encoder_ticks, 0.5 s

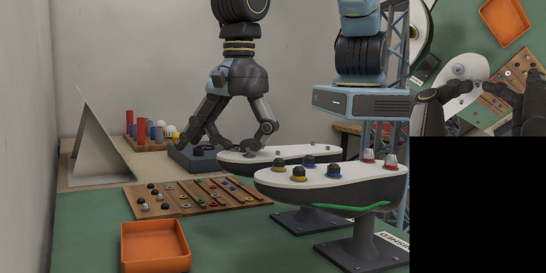R joints -58 35 -12 106 10 41 69, 482 489 169, 0 0 -100, 89 -46 0, 17, tips 0 -21 158, 30 111 168, 0 19 160, -30 113 167. Torso joints 542. Camera 526 1162 316, 2 -98 -18, -100 -3 1
1388,2442,1917,3251,2163,2510,2828,17,0,-21,158,30,111,168,0,19,160,-30,113,167,542

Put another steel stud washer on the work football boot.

1389,2444,1917,3250,2163,2510,2827,24,0,-26,158,30,112,168,0,23,161,-30,111,168,542
